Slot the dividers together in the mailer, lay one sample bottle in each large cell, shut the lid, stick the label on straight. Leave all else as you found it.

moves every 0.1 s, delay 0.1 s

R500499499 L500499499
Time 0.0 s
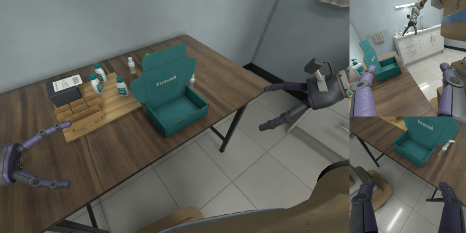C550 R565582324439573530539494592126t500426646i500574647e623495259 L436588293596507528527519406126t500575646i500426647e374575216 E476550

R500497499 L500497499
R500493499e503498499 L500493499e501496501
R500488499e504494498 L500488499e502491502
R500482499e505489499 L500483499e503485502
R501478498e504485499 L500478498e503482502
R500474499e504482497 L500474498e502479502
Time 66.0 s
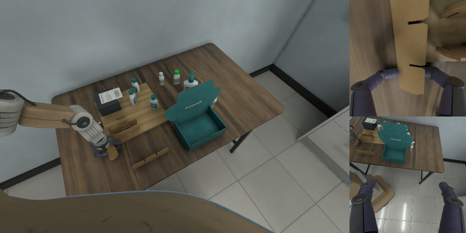C557 R609580274468573560585494552126t500426646i500574647e622501181 L423691318500600500587500549029t500523629i500477629e399575299 E512557

L497499497t500499501i500503502
L497499497t500497500i500504501
L496499498t500496501
L496499498t500496500i500505500
L497499498t500496500i500505500
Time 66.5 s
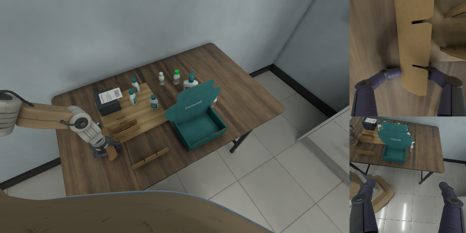C557 R609580274468573560585494552126t500426646i500574647e622501181 L421691318500600500587500549022t500520630i500482630e398575299 E512557

L498499497i500505500
L497499498t500497500i500505500
L497499498t500497500i500505500
L497499498t500496500i500505500
L497499498t500496500i500505500
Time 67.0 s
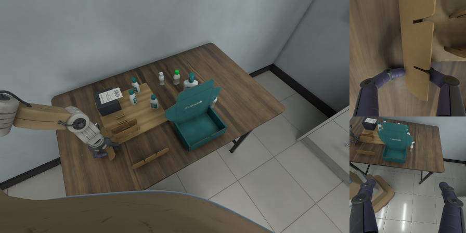C557 R609580274468573560585494552126t500426646i500574647e622501181 L420691317500600500587500549010t500515630i500489631e396574298 E512557

Lt500496500i500505500
L499499499t500496500i500505500
Lt500496500
Lt500500499i500501499
Lt500499498i500504497
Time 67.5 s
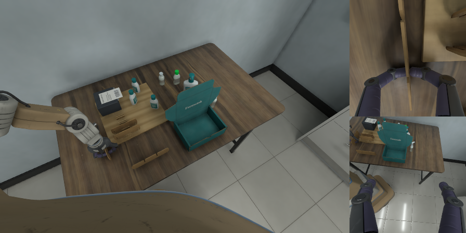C557 R609580274468573560585494552126t500426646i500574647e622501181 L420691317500600500587500549000t500510631i500494631e396574298 E512557

Lt500497497i500507495
L500497499t500496497i500508495
L500489499500498500500t500496498i500507496
L503479501500495500500
L511472503500488500500t500496498
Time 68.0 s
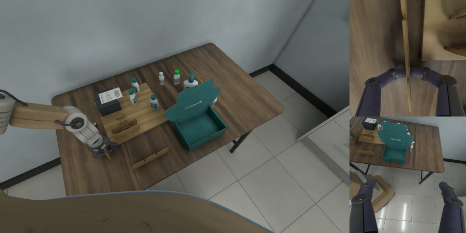C557 R609580274468573560585494552126t500426646i500574647e622501181 L420688316500600500586500551000t500510629i500495630e395573298 E512557

L519469507500482500500e499486508
L526472509500478500500e506490511
L530477510500477500500
L532481510500476500500
L531484511500476499500
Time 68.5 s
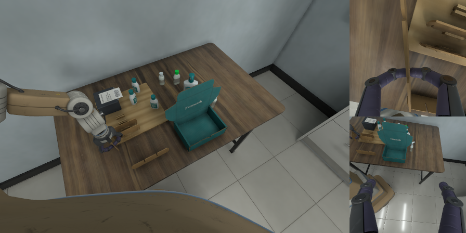C557 R609580274468573560585494552126t500426646i500574647e622501181 L432675321500600501564499577000t500510629i500495630e395568302 E512557

L531488511500476499500
L530492510499477500500
L531495511499476500500
L531498511500476500500
L531501512500476500500
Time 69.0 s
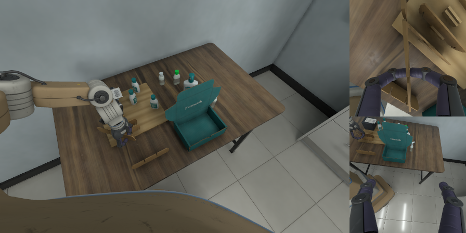C557 R609580273468573560585494552126t500426646i500574647e622501181 L448671327500600500526500597000t500510629i500495630e406570306 E512557

L530504513500477500500
L530508514500476500500
L530513514501476500500
L529519515501476500500
L526523514501477499500
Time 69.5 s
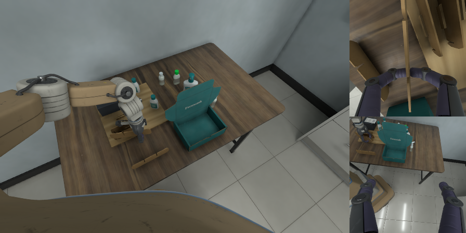C557 R609580273468573560585494552126t500426646i500574647e621501181 L464675334500600500483500599000t500510629i500495630e424575308 E512557

L516524509501483499500
L508523505501487500500
L503518502501491500500
L501507502e530501490
L498501501
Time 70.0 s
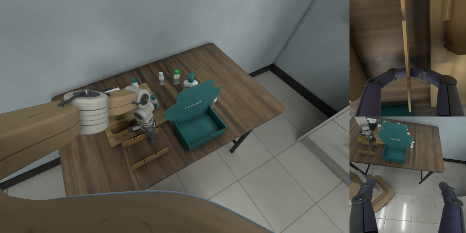C557 R609580273468573560585494552126t500426646i500574647e621501181 L471687337501600500459500591000t500510629i500495630e448580303 E512557

hold
hold
L500504498501499500500
L500505498500498500500
Re502501502 L498504498499498501500e514504491
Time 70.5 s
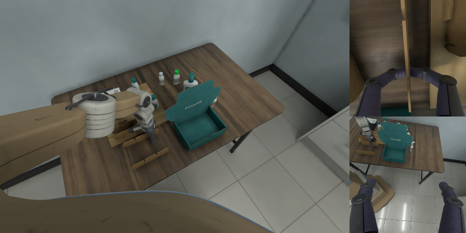C557 R609580273468573560585494552126t500426646i500574647e621501181 L471688338501600501458499591000t500510629i500495630e453580301 E512557

L497503500498499501500
L495504496496499502500
L493507492
L494503494498500502500
L496502497
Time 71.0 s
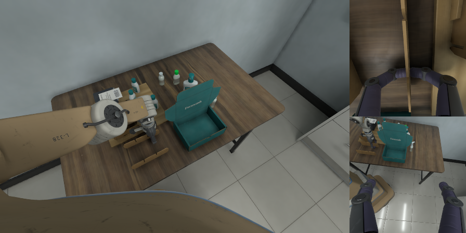C557 R609580273468573560585494552126t500426646i500574647e621501181 L471691337499600498456501590000t500510629i500495630e457583297 E512557

hold
hold
L498495500e498494507
L498492500e497491510
L499492500e499493507
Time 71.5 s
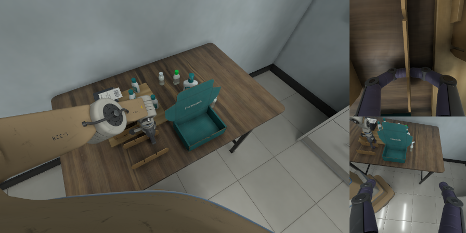C557 R609580274468573560585494552126t500426646i500574647e621501181 L470690338499600499456501590000t500510629i500495630e456583298 E512557

Le501497502
hold
hold
hold
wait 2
L498498498
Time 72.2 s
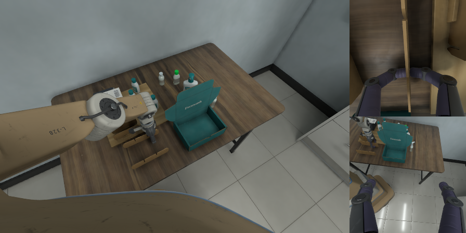C557 R609580273468573560585494552126t500426646i500574647e621501181 L471689338499600499456501590000t500510629i500495630e456581299 E512557

hold
hold
hold
R499500499 L498497499e497497505
R499504499e502509500 Le491495512
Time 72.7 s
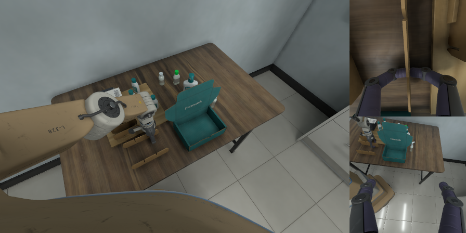C557 R609580273468573560585494552126t500426646i500574647e621501181 L470689337499600499456501590000t500510629i500495630e455581300 E512557

R498508499e503516499 Le486495517
R498511499e502519498 Le484496518
R499513499e501519499 Le485498516
R499511499e501517500 L499499498499500500500e489501512
R499508499e501513500 Le494502507
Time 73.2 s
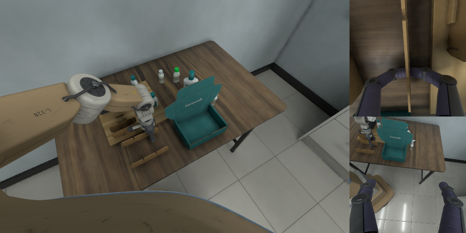C557 R609580273468573560585494552126t500426646i500574647e622503180 L470683337499600499456501590000t500510629i500495630e447572308 E512557

Re502506500 L499498499
hold
hold
R498499499
hold
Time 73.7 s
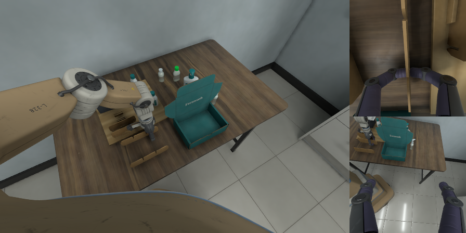C557 R609580273468573560585494552126t500426646i500574647e622504179 L470682337499600498456501590000t500510629i500495630e446572309 E512557

L499500499
L500502499
L500504499
L500504499
L499503499
hold
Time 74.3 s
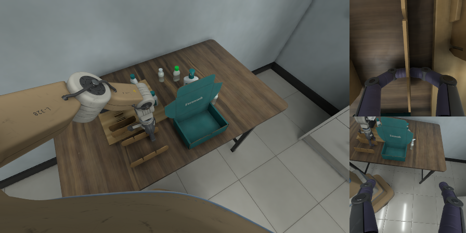C557 R609580273468573560585494552126t500426646i500574647e622504179 L471684337499600498456502590000t500510629i500495630e448573307 E512557

hold
Lt500496499
Lt500498499i500503498
Lt500501500i500500501
Lt500503500i500498500
Lt500505500i500496500
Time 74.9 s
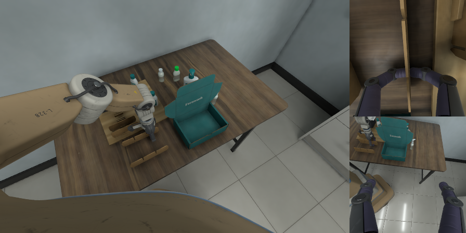C557 R609580273468573560585494552126t500426646i500574647e622504180 L471684338499600498456501590000t500510629i500495630e449574307 E512557

Lt500506501i500490500
L499499499t500507502i500489501
Lt500506502i500490501
Lt500505502i500493501
Lt500504502
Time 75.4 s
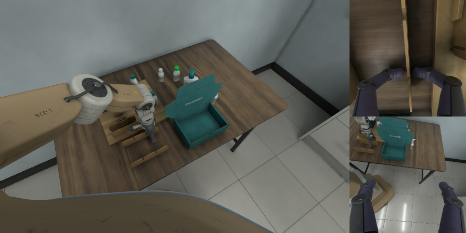C557 R609580273468573560585494552126t500426646i500574647e622504180 L471684338499600498456501590016t500517629i500485630e449574307 E512557

Lt500500502
Lt500496500i500503499
Lt500494499i500507498
Lt500494498i500509497
hold
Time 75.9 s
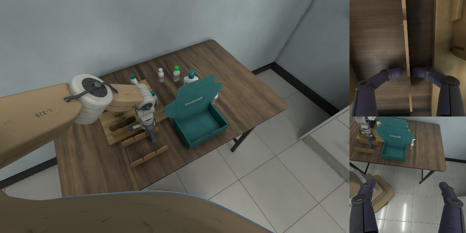C557 R609580274468573560585494552126t500426646i500574647e622504180 L471684338499600498456501590013t500514629i500484629e449574307 E512557

Lt500507502i500495502
L499495499t500515503i500486503
L499491499t500515503
L498484500t500510501
L498477500
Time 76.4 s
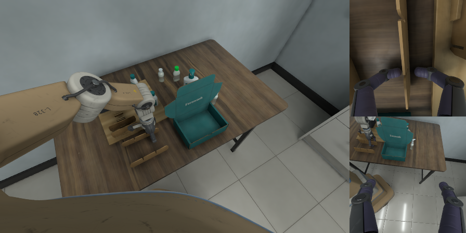C557 R609580273468573560585494552126t500426646i500574647e622504180 L471683338499600498456501590028t500523630i500479630e448573308 E512557

L499471500t500500499
L499470498
L497472499
L494476500
L487481503
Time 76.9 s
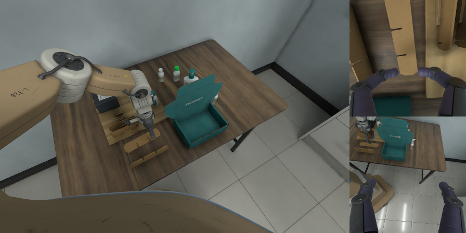C557 R609580273468573560585494552126t500426646i500574647e622504179 L470670338499600499456501590034t500526630i500475631e439562315 E512557

L479484507
L471487510
L466488511500499500500
L464490510
L463491511500498499500
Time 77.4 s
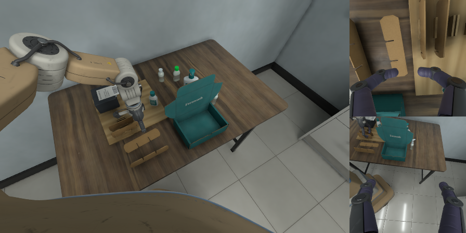C557 R609580273468573560585494552126t500426646i500574647e622504179 L459662342499600498456501590034t500526630i500475631e428556317 E512557

L462493511501497499500
L462494510501497500500
L464495510501497500500
L468495509501497500500
L479497505
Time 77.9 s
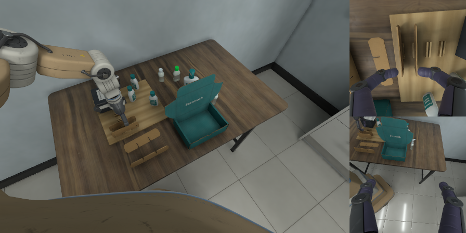C557 R609580273468573560585494552126t500426646i500574647e622504179 L441659348500600499452501588034t500526630i500475631e415552316 E512557

L491498502501500500500
hold
hold
hold
hold
hold
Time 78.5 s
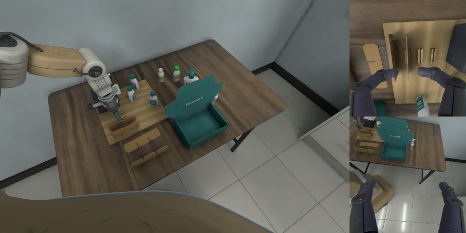C557 R609580273468573560585494552126t500426646i500574647e622504179 L436658350500600500451500587034t500526630i500475631e412552315 E512557

L500500499
hold
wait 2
L512500494503500502500
L525501487506500504500
L539503481510500505500
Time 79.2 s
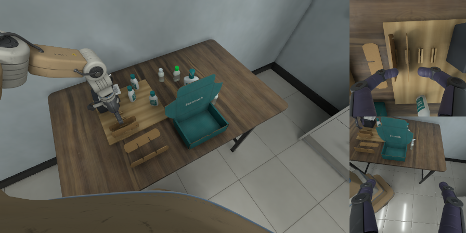C557 R609580273468573560585494552126t500426646i500574647e622504179 L437659349499600502451498587034t500526630i500475631e413552315 E512557

L546504478512499506500
L550508476511499506500
L550512476509500505500
L543517480505500503500e546520496
L535521483e542519493
